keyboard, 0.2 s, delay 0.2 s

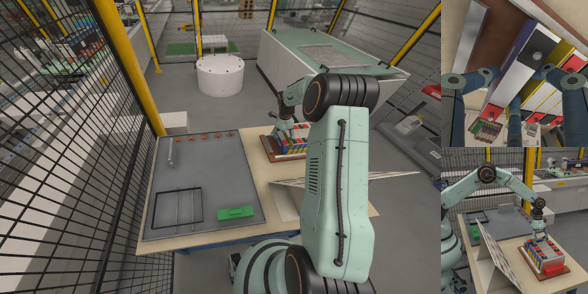R 351 605 576, 23 97 2, 96 -23 14, 44, tips 0 -30 146, 26 15 147, -26 15 147. Base. Camera 705, 0 77 64, 100 0 0

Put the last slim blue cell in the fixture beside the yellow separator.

> r6 l2
